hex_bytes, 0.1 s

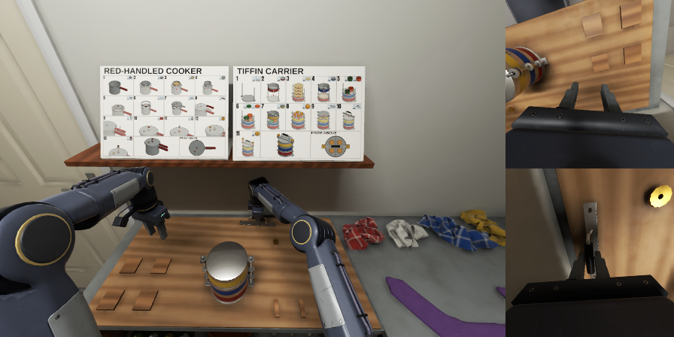R 26 665 642, 1 98 19, -7 19 -98, 17. L -327 512 420, 0 100 0, -94 0 34, 42. Base. Head 0 31. Camera 723, 0 51 86, 100 0 0

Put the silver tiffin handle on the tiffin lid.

800800800800800800FFC8008008008008008009E0800800800800800
